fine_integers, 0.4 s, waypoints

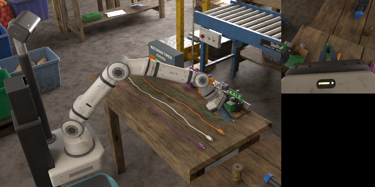R 695 -408 908, 37 -53 -76, -82 -57 0, 13. Base. Camera -128 -1329 1834, 33 77 -54, 90 -43 -7
69508,-40846,90831,23774,-12441,8685,1254,0,0,0

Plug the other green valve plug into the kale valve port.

68611,-38004,91616,26978,-7270,9819,10,10,0,-1
